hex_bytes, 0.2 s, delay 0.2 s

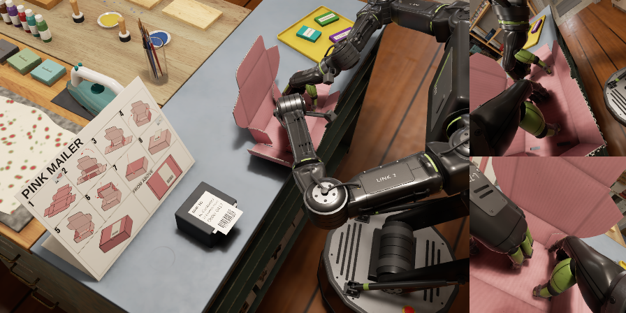R 185 1072 1028, -8 98 -19, -92 0 39, 56, tips 15 -2 124, 15 95 126, 6 43 74, -10 40 66, -21 39 60. L 169 1076 921, -1 100 -5, -21 -5 -98, 61, tips 15 -9 125, 21 -86 126, 4 -85 125, -13 -85 121, -27 -85 110. Base. Camera 1955, -1 79 61, 100 1 0

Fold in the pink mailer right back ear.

7A87FF7E180080080067980080080080080080080080080080080080080080080080080080080080080053C800800800808811801800800800800800800800800800800800800
